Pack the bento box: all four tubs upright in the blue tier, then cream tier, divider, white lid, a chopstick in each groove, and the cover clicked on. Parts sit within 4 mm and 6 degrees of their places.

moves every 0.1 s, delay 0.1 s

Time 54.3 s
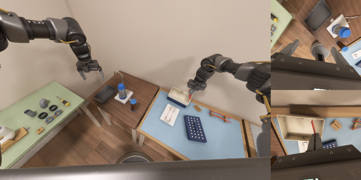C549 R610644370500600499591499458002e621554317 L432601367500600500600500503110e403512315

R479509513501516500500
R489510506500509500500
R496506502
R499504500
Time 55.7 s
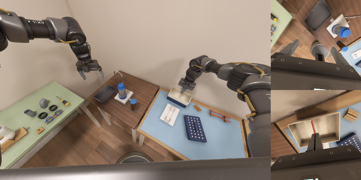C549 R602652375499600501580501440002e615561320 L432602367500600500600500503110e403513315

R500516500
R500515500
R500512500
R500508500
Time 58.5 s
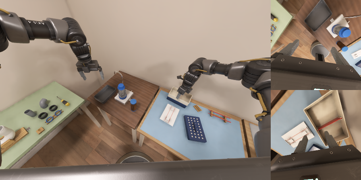C549 R593648363499600500571500570059e621551316 L432602367500600500600500503110e403513315

R492500489500463500500
R491501489500463500500e500491501
R491503489500463500500
R491506488500462500500
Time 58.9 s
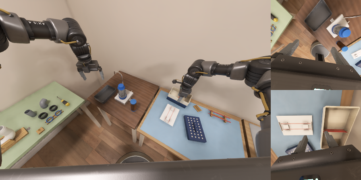C549 R589650358499600500525500597059e621549316 L432603367500600500600500503110e403514315

R492511488500463499500
R492515489500463500500
R491520489500463500500
R492523488500463500500e497514502
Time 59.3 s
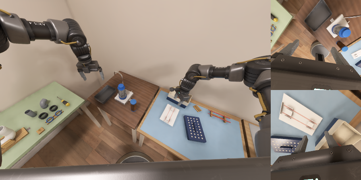C549 R586656354500600500472500596059e620551317 L432603367500600500600500503110e403514315

R492524488500463500500e497517502
R492525489500464500500e498520500
R493522491500468500500e498519500
R494519492500474500500e498514500
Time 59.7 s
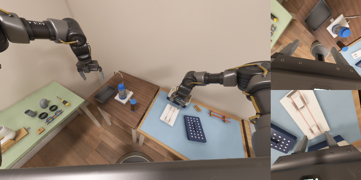C549 R583665349500600500429500570059e619558317 L432603367500600500600500503110e403513315

R496514495500483500500e496508502
R498507497500492500500
R499503499500497501500
hold
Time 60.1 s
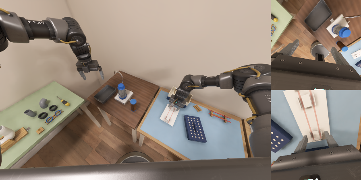C549 R582669348500600500418500558059e618560318 L432602367500600500600500503110e403513315

hold
hold
hold
R500503499500500499500
R501507499
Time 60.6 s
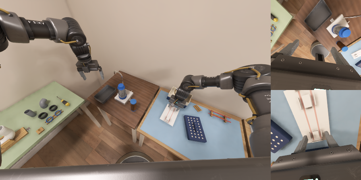C549 R582669348499600500418500558059e618560318 L432602367500600500600500503110e403513315

R501510499
R501510500
R500509500
R500506500501500500460
